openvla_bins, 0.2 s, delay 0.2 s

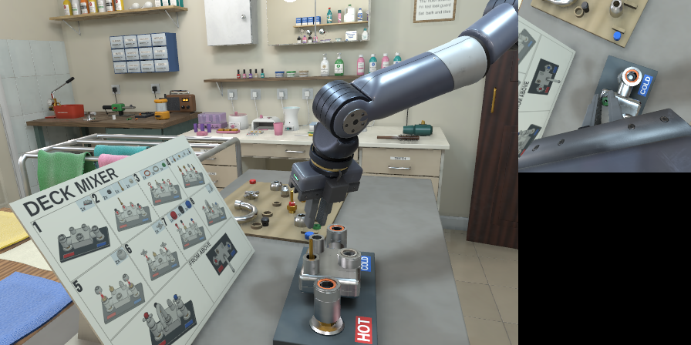R 103 85 707, -9 80 60, 93 -14 33, 14. Base. Camera 416, -4 -96 -28

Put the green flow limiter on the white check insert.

128 132 129 128 128 128 21 128 128 128
